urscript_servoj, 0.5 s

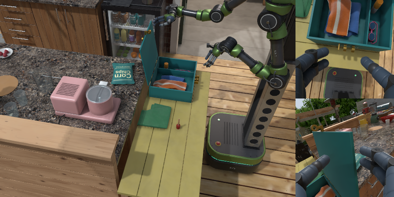R joints 15 35 53 94 -107 9, 731 -150 368, 61 79 -5, 77 -60 -19, 52, tips 0 -35 145, 12 34 146, -12 34 146. L joints -23 -28 142 27 -73 107, 360 76 261, 47 0 -88, 3 -100 2, 56, tips 0 37 146, 12 -36 147, -12 -36 147. Torso joints 760. Base. Camera 447 1648 1472, 14 -68 -72, -98 -19 -1
servoj([0.2553, 0.6148, 0.9186, 1.6468, -1.8616, 0.1635]) # right
rq_move(150) # right
set_thumb([0.000, -0.035, 0.145]) # right
set_index([0.012, 0.034, 0.146]) # right
set_middle([-0.012, 0.034, 0.146]) # right
servoj([-0.4097, -0.4866, 2.4750, 0.4732, -1.2827, 1.8654]) # left
rq_move(143) # left
set_thumb([0.000, 0.037, 0.146]) # left
set_index([0.012, -0.036, 0.147]) # left
set_middle([-0.012, -0.036, 0.147]) # left
set_torso([0.760])
set_base([0.000, 0.000, 0.0000])

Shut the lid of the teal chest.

servoj([0.2337, 0.6388, 0.8739, 1.6410, -1.8416, 0.1402]) # right
rq_move(161) # right
set_thumb([0.000, -0.032, 0.145]) # right
set_index([0.012, 0.031, 0.146]) # right
set_middle([-0.012, 0.031, 0.146]) # right
servoj([-0.4076, -0.4858, 2.4730, 0.4749, -1.2825, 1.8634]) # left
rq_move(142) # left
set_index([0.012, -0.035, 0.147]) # left
set_middle([-0.012, -0.035, 0.147]) # left
set_base([0.000, 0.000, -0.0002])
